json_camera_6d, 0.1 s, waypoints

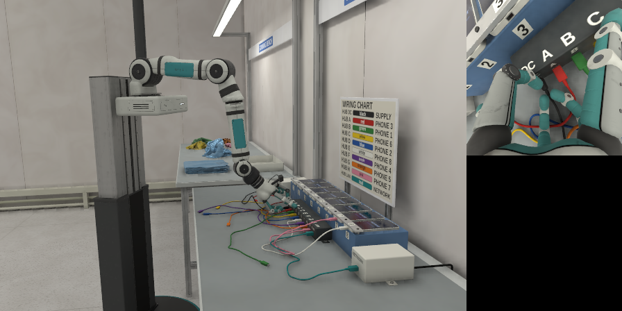R 219 220 1702, 72 67 19, -68 73 4, 21, tips 0 -18 132, 110 -36 132, 11 15 132, -11 15 133, -113 -37 129. Base. Camera 1366, -3 -99 -16
{"arm": {"position": [0.219, 0.220, 1.702], "rotation": [0.114, 0.154, -0.981, -0.683, 0.729, 0.035], "gripper": 0.021, "thumb": [0.000, -0.018, 0.132], "index": [0.110, -0.036, 0.132], "middle": [0.011, 0.015, 0.132], "ring": [-0.011, 0.015, 0.133], "little": [-0.113, -0.037, 0.129]}, "base": [0.000, 0.000, 0.000]}

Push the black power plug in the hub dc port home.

{"arm": {"position": [0.220, 0.219, 1.702], "rotation": [0.117, 0.157, -0.981, -0.687, 0.726, 0.035], "gripper": 0.013, "thumb": [0.000, -0.014, 0.132], "index": [0.113, -0.037, 0.128], "middle": [0.008, 0.011, 0.132], "ring": [-0.008, 0.011, 0.133], "little": [-0.113, -0.037, 0.129]}, "base": [0.000, 0.000, 0.001]}
